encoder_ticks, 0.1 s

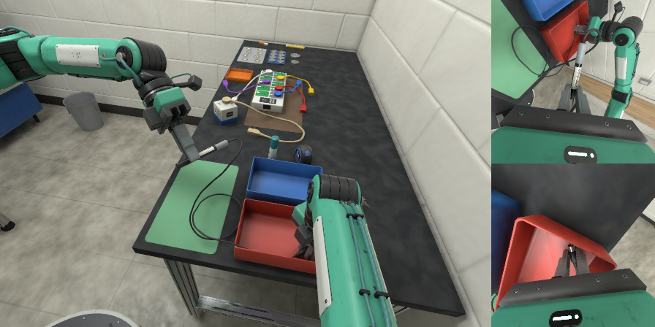R joints 84 31 -94 71 87 -82 52, 718 -223 15, 0 0 -100, -20 -98 1, 13. L joints 87 40 -79 104 -66 55 -123, 575 15 224, -1 -76 -65, 0 -65 76, 11. Torso joints 560. Camera 424 -306 552, 48 52 -71, 76 -64 5
3007,2405,975,2855,3042,1119,2636,13,3036,2502,1145,3226,1302,2676,648,11,560

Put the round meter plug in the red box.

3007,2404,975,2854,3043,1119,2635,0,3036,2502,1145,3226,1301,2676,648,0,560
